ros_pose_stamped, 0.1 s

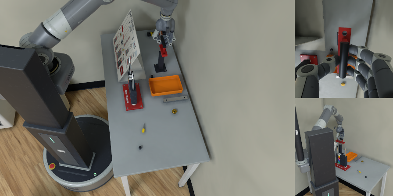R 513 -519 995, 0 0 -100, 34 -94 0, 13, tips 0 -19 175, 30 17 177, 0 16 177, -30 16 178. Base. Camera -561 -576 1981, 54 7 -84, 17 -99 3
pose: {position: {x: 0.5132, y: -0.5188, z: 0.9951}, orientation: {x: 0.985, y: 0.172, z: 0.001, w: 0.000}}
gripper: {position: 0.0126}
thumb: {thumb_x: 0.0000, thumb_y: -0.0195, thumb_z: 0.1748}
index: {index_x: 0.0303, index_y: 0.0168, index_z: 0.1774}
middle: {middle_x: 0.0000, middle_y: 0.0164, middle_z: 0.1774}
ring: {ring_x: -0.0303, ring_y: 0.0160, ring_z: 0.1776}
base: {forward: 0.0000, left: 0.0000, turn_left: 0.000}

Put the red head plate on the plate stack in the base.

pose: {position: {x: 0.5131, y: -0.5189, z: 1.0443}, orientation: {x: 0.985, y: 0.172, z: 0.001, w: -0.001}}
gripper: {position: 0.0000}
thumb: {thumb_x: 0.0000, thumb_y: 0.0083, thumb_z: 0.1604}
index: {index_x: 0.0303, index_y: 0.0009, index_z: 0.1713}
middle: {middle_x: 0.0000, middle_y: 0.0005, middle_z: 0.1713}
ring: {ring_x: -0.0303, ring_y: 0.0004, ring_z: 0.1711}
